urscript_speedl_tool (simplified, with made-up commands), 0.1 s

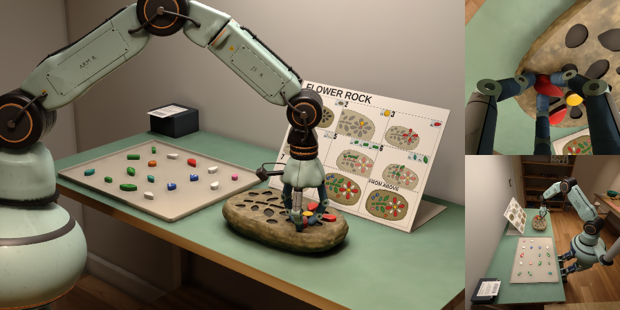R 148 678 1415, 0 100 0, 34 0 94, 23, tips 0 -18 147, 17 10 147, -17 10 147. Base. Camera 753, 0 35 94, 100 0 0

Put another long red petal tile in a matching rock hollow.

speedl(in_tool([0.000, 0.000, 0.000, 0.00, 0.00, 0.00]), a=5)
rq_move(241)
set_thumb([0.000, -0.020, 0.014])
set_index([0.020, 0.011, 0.011])
set_middle([-0.025, 0.011, 0.010])
set_base([0.000, 0.000, 0.00])
